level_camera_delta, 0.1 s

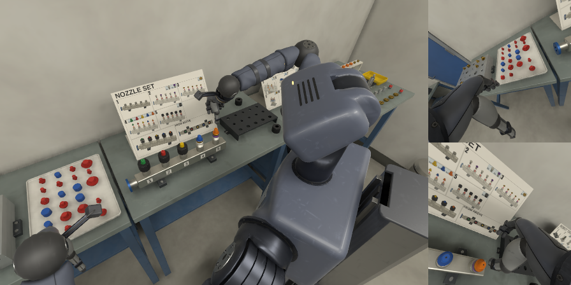R 2 585 758, -1 100 0, -34 0 94, 56, tips 15 11 124, 24 82 125, 6 83 125, -10 40 66, -21 39 60. L -360 593 208, 0 100 0, 83 0 -56, 96, tips 15 12 123, 21 -106 124, 4 -106 125, -13 -107 122, -28 -104 102. Base. Camera 761, 1 70 71, 100 -1 0

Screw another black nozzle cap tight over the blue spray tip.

R540504523500482499499t500500500i500500500m500500500r500500500l500500499 L500500500500500500500 B500500500
